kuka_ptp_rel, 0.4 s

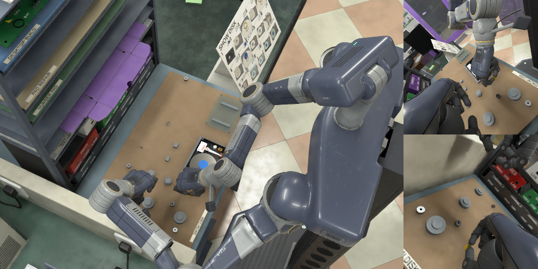R joints -11 43 -79 86 6 -87 76, 376 144 922, 1 -3 -100, 97 24 0, 0, tips 18 35 107, 19 54 108, 6 44 68, -10 41 60, -21 40 54. L joints 56 71 -78 75 105 -92 -82, 470 249 1041, 0 0 -100, 18 98 0, 10, tips 17 -29 106, 18 -65 107, 6 -43 74, -10 -40 66, -21 -39 60. Torso joints 692. Base. Camera 129 654 2359, 18 -45 -88, -91 -42 3

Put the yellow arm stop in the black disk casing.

R: PTP_REL {A1 15.77, A2 -3.16, A3 -7.77, A4 12.16, A5 -3.24, A6 -3.68, A7 -3.34}
